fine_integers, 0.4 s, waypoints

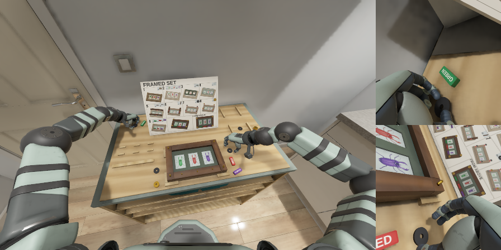R 492 -223 893, -1 -1 -100, 75 66 -1, 42, tips 13 12 105, 20 66 106, 5 67 106, -9 34 55. L 673 332 865, 0 0 -100, -94 35 0, 12, tips 14 -21 91, 15 -55 92, 5 -37 57, -9 -34 51. Base. Head 0 47. Camera 136 0 1449, 68 0 -73, 0 -100 0
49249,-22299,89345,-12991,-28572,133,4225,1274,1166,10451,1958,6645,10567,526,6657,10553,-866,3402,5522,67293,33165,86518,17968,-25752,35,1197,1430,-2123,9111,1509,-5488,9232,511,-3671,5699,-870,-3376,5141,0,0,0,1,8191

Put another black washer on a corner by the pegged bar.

49350,-22475,89246,-13371,-28417,122,4226,1281,1152,10451,1961,6624,10566,525,6730,10548,-866,3404,5495,65502,32017,93286,17386,-26163,48,0,1421,-2442,8957,1510,-4888,8929,511,-3671,5439,-870,-3427,4891,1,-9,0,0,8189
